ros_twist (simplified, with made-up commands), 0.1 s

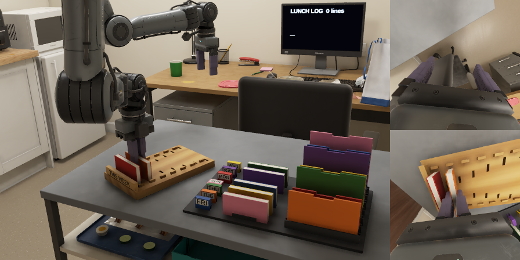R 160 -2 913, 0 0 -100, 96 27 0, 13. L 555 350 1048, 0 0 -100, 0 100 0, 94. Base. Camera -128 -1056 1410, 38 85 -36, 91 -42 -4

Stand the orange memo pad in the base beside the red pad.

right_twist: {linear: {x: 0.000, y: 0.000, z: 0.000}, angular: {x: 0.00, y: 0.00, z: 0.00}}
right_gripper: {position: 0.025}
left_twist: {linear: {x: 0.000, y: 0.000, z: 0.000}, angular: {x: 0.00, y: 0.00, z: 0.00}}
left_gripper: {position: 0.094}
cmd_vel: {linear: {x: 0.000, y: 0.000}, angular: {z: 0.00}}
